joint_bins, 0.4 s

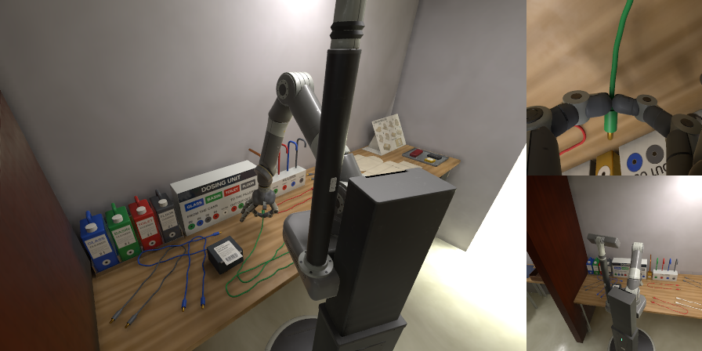R joints -16 41 4 123 -17 12 -45, 493 160 72, 10 4 -99, 26 96 6, 0, tips 0 -15 158, 30 103 172, 0 8 161, -30 103 172. Torso joints 862. Base. Camera -442 389 841, 85 -21 -48, -25 -97 -1

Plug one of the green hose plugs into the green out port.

148 140 154 108 96 143 66 0 128 129 127 128 126 130 128 126 127 128 126 129 128 128 128 128
